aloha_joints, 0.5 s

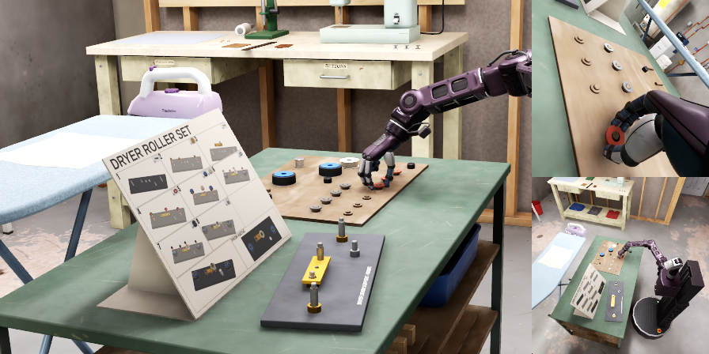R joints 90 74 -112 69 131 -43 -56, 500 -452 21, 0 0 -100, 87 50 0, 24, tips 13 19 105, 20 55 106, 5 56 105, -9 34 55, -18 33 49. Torso joints 536. Base. Camera 116 1524 609, 31 -91 -27, -95 -30 -5
[1.579, 1.291, -1.963, 1.197, 2.278, -0.751, -0.970, 0.30, 0.013, 0.019, 0.105, 0.020, 0.055, 0.106, 0.005, 0.056, 0.105, -0.009, 0.034, 0.055, -0.018, 0.033, 0.049, 0.536, 0.000, 0.000, 0.000]

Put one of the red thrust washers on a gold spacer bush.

[1.718, 1.341, -1.964, 1.406, 2.069, -0.791, -0.726, 0.10, 0.013, 0.026, 0.104, 0.019, 0.051, 0.105, 0.005, 0.053, 0.105, -0.009, 0.034, 0.052, -0.018, 0.034, 0.046, 0.536, 0.000, 0.000, -0.001]
